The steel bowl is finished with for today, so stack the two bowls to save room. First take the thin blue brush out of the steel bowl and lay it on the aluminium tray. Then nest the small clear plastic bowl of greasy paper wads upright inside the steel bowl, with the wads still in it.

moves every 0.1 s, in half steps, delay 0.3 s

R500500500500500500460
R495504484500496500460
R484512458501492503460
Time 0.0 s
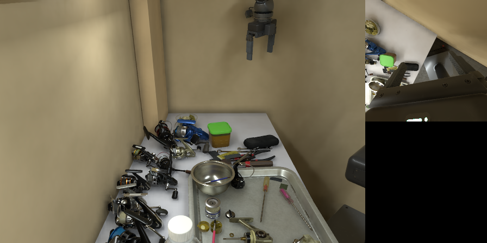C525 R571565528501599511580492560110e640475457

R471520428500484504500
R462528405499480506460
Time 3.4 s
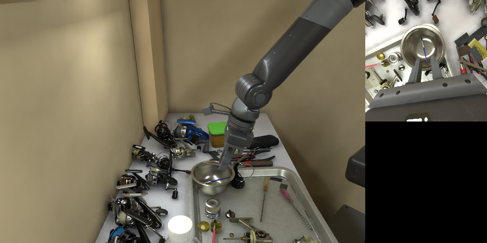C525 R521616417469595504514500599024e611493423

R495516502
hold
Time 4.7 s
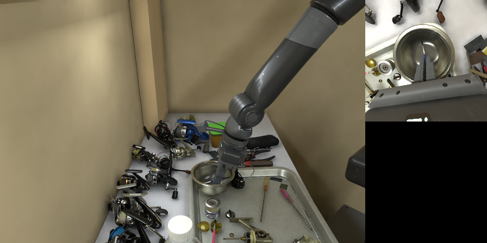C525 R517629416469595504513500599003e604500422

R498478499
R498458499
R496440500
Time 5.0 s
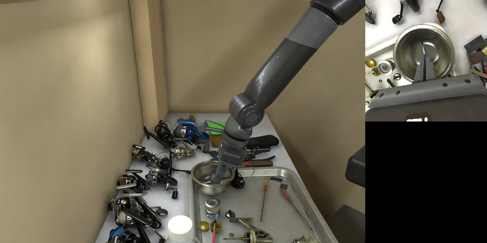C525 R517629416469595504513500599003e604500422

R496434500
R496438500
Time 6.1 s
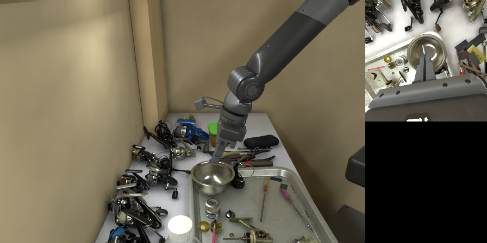C525 R516612416469595504513500599003e612492425

R557498460496444507500
R558498463496442507500
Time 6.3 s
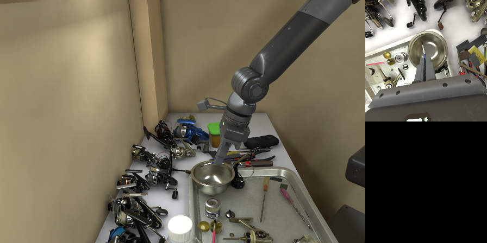C525 R519612414467595501504500600003e613491427

R559502461494442506500
R559506461494442506500
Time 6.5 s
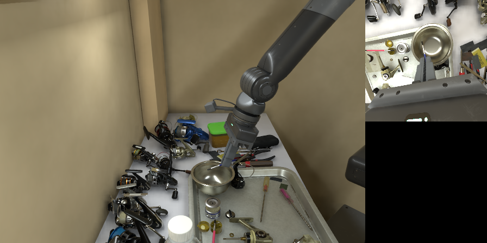C525 R522612412466594496491501600003e616488431

R562522460494442506500
R565538460496442507500
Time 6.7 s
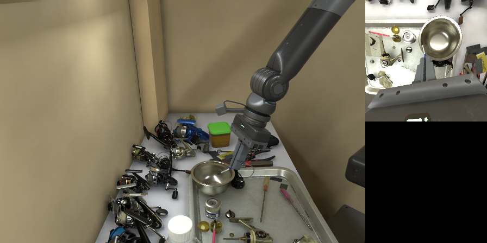C525 R529612407465593487467501594003e618486437

R564564461497446505500
R557578465495452504500
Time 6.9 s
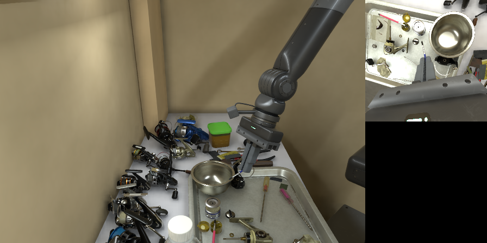C525 R535612404466592478449502586003e618485444

R544580473496466503500
R530564482496478503500
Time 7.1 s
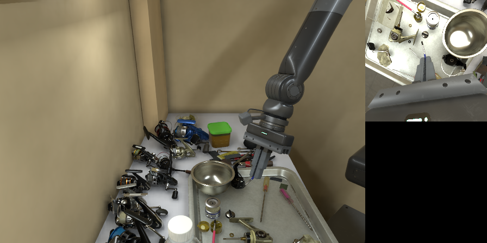C525 R542616400469591471433501574003e616486451

R517540489499488502500
R508520498
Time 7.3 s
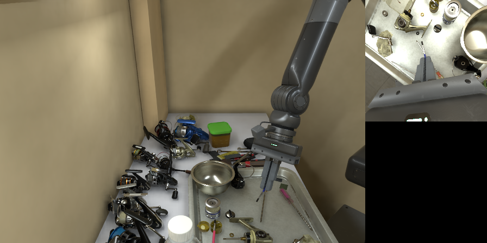C525 R548623396473590465421500561003e610491455

hold
hold
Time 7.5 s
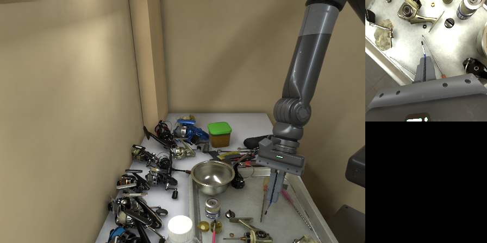C525 R551630394476589462416500554003e605495457

hold
R500500500500500500516
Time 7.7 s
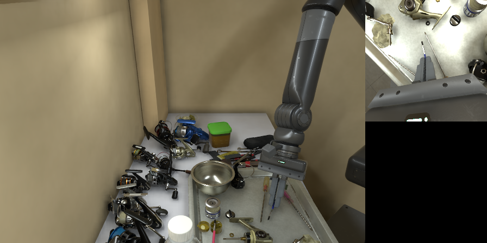C525 R552632393476589461415500553003e603497457

hold
hold
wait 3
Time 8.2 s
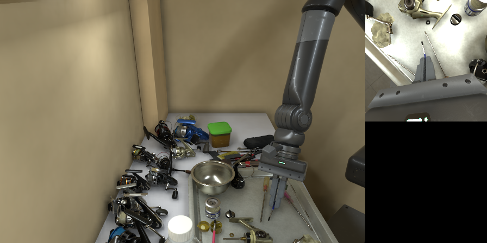C525 R552633393476589461415500553003e603497457

hold
hold
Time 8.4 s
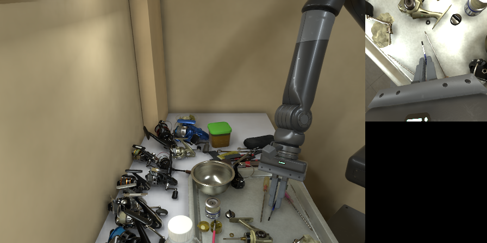C525 R552633393476589461415500553011e603497457

R497484505500504500500
R494456515500510500500
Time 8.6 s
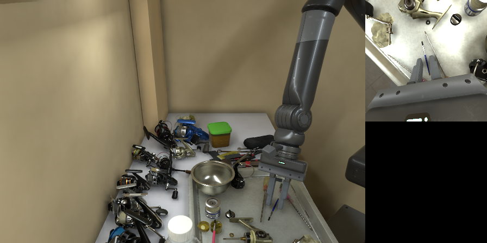C525 R552633393476589461415500553019e603497457

R487428534498518499500
R480410555496528498500
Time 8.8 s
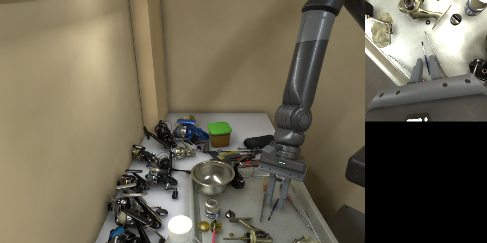C525 R552633393476589461415500553019e603497457

R471410580496538498500
R465424599497544496500
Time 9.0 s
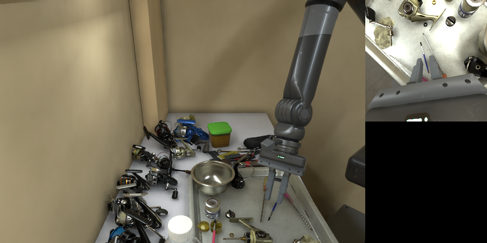C525 R551628395474589462417500556019e606494458

R458448616497548496500
R455468628495552497500
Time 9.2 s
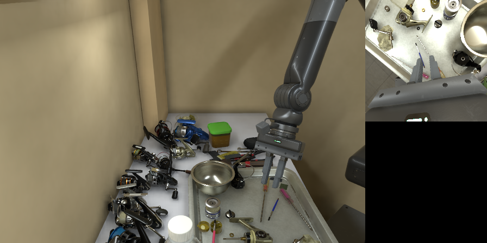C525 R549618401471589464424501565019e613489461

R456480633495552497500
R455486635496552498500
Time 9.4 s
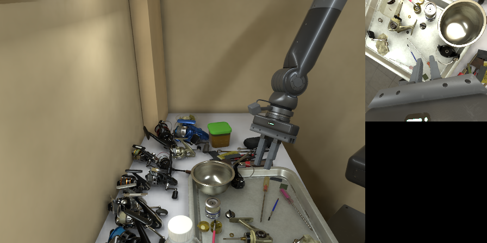C525 R546613409468589467432502573019e621485463

R455486635496550498500
R455484635496552498500
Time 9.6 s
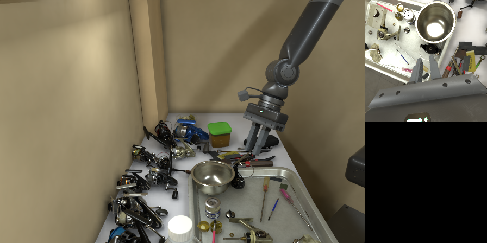C525 R541608425462588473450505586019e626483466

R456486638497552496500e497500494
R457484631497552496500e490502490
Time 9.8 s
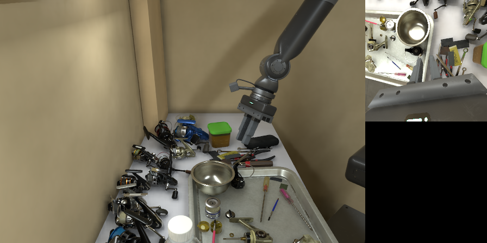C525 R538607435460589477462507592019e628482468

R456486633496552498500e483508493
R457486636496552498500
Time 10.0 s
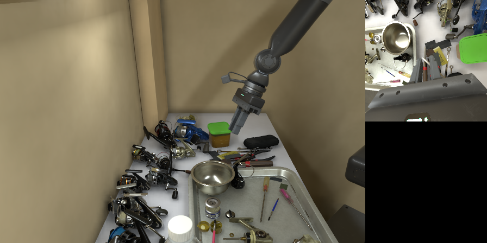C525 R532606452456589485483509598019e628482469

R457488636496550498500
R460492635497550496500
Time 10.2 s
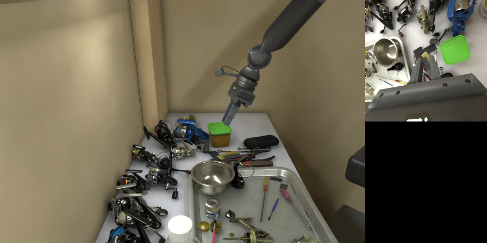C525 R528604466455589491501510599019e627482468

R459502632497548496500
R457516631496544498500
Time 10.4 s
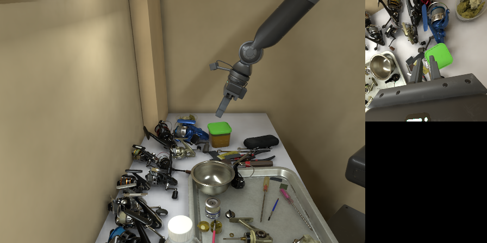C525 R523603479455589498519512597019e625483468

R460532626498538499500
R462546614498530499500
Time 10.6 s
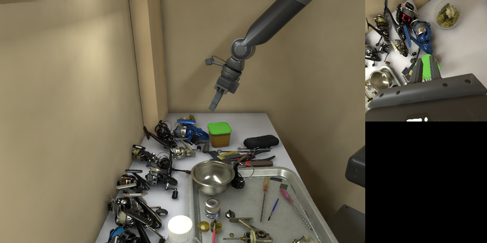C525 R520602493456590504535513593019e622486469

R467548591500522500500
R475544573500516500500
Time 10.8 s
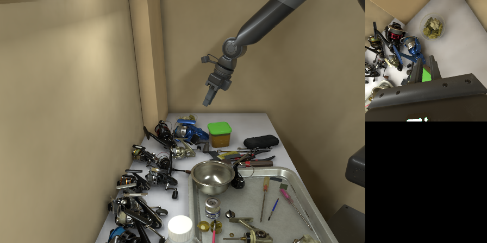C525 R515604506458590509549514586019e616489471

R483530545500510500500
R492516523
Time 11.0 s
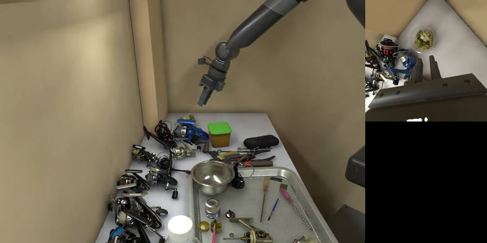C525 R512609517460591513557514581019e610495474

R497504505
R500500500
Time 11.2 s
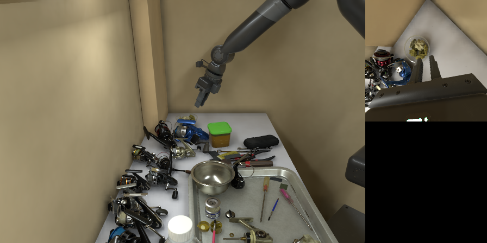C525 R509613523461591515561514578019e606499477

hold
hold
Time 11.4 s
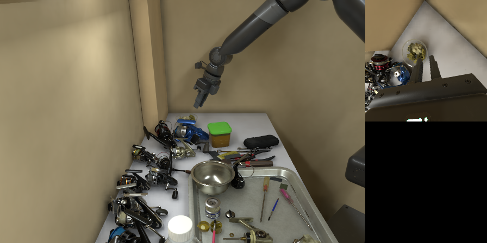C525 R509614525461591515562514577019e604502479

R489520508
R478540516
R473554517
R476546512
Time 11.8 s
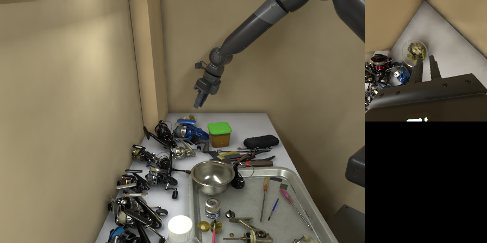C525 R509614525461591515562514577019e604502479

R485532508
R493516505
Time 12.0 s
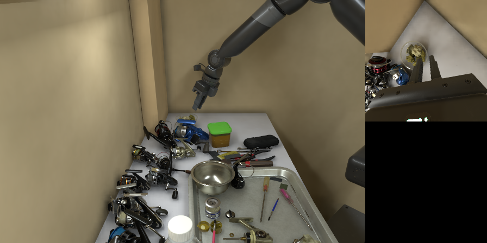C525 R507617526461591515562514577019e601505480

hold
hold
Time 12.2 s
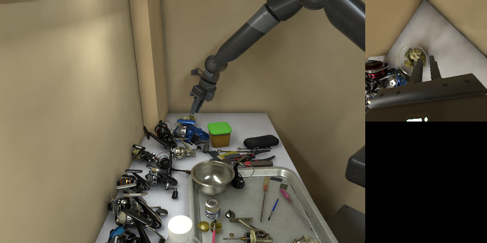C525 R504623528461591515562514577019e598509482

hold
R500500500
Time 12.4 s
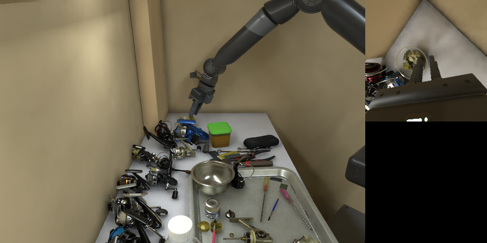C525 R503625528461591515562514577019e597511483

R500500500500502500481
hold
hold
